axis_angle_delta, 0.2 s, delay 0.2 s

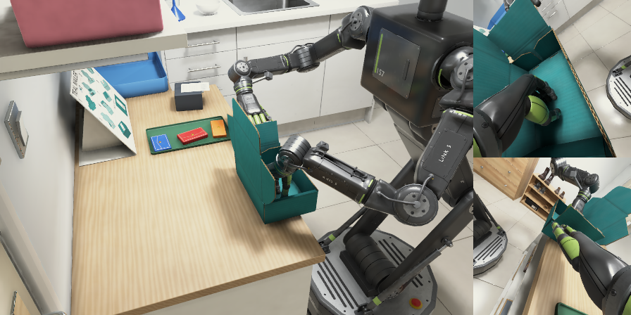R 396 -263 851, 0 19 -98, 3 98 19, 31, tips 55 104 74, 27 144 97, 4 155 100, -17 145 97, -39 121 88. L 432 25 818, -1 11 -99, -15 98 11, 21, tips 15 -28 124, 21 -61 124, 4 -66 124, -13 -66 121, -27 -69 109. Base. Camera 802 830 1589, -24 -78 -59, -95 31 -3

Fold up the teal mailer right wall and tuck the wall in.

right position: 1.4 -1.7 0.4; rotation: 0.99 -0.01 0.15 3.8; gripper: 3.2; thumb: 0.0 0.0 0.0; index: 0.1 0.0 0.0; middle: 0.0 0.2 -0.3; ring: 0.0 -0.1 0.1; little: -0.1 0.2 -0.3
left position: -0.4 0.5 -1.4; rotation: 0.91 0.39 -0.09 1.7; gripper: 2.9; thumb: 0.0 0.0 0.0; index: 0.1 -1.6 0.3; middle: -0.1 -0.2 0.2; little: 0.0 0.0 0.0
base: 0.0 0.0 0.0
